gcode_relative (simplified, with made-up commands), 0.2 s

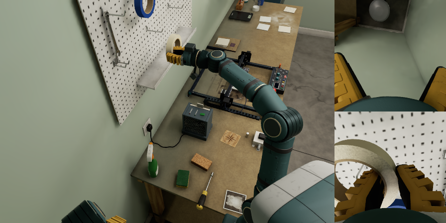R 568 -528 708, 100 0 -6, 0 100 -1, 13. L 436 179 614, 0 0 -100, 0 100 0, 87. Camera 185 241 1321, 32 -58 -75, -91 -42 -7

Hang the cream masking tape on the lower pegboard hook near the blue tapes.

T1 G91 G1 X8.2 Y0.5 Z15.0 A0.0 B-2.6 C0.2 S7.1
